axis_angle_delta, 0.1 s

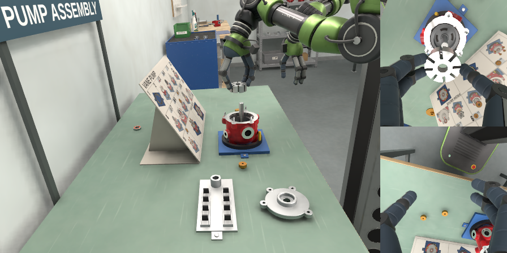R 159 -193 1001, 0 0 -100, -47 88 0, 82, tips 0 -51 145, 12 49 146, -12 49 146. L 345 66 1059, 0 -1 -100, 75 66 -1, 46, tips 0 31 144, 12 -31 146, -12 -31 146. Base. Camera 276 951 1319, 24 -88 -41, -97 -22 -9

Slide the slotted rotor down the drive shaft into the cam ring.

right position: 0.0 0.0 0.0; rotation: 0.48 0.88 0.06 0.1; gripper: 8.3; thumb: 0.0 0.0 0.0; index: 0.0 0.0 0.0; middle: 0.0 0.0 0.0
left position: 0.0 -0.1 0.1; rotation: 0.71 0.71 -0.04 0.2; gripper: 3.1; thumb: 0.0 -2.1 -0.6; index: 0.0 1.7 -0.4; middle: 0.0 1.8 -0.4
base: -1.1 0.4 2.4
